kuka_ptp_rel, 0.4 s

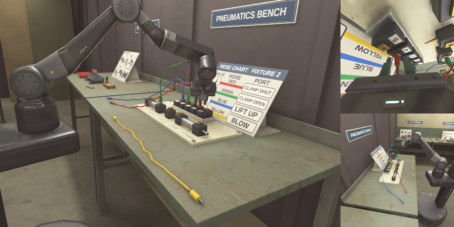R joints 28 59 50 42 68 -93, 707 -247 92, 42 48 -77, -76 65 0, 32. Torso joints 488. Base. Camera -108 -986 356, 62 73 -29, 77 -64 3

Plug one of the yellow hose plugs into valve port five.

PTP_REL {A1 2.24, A2 -7.02, A3 11.23, A4 -1.19, A5 -6.83, A6 2.77}
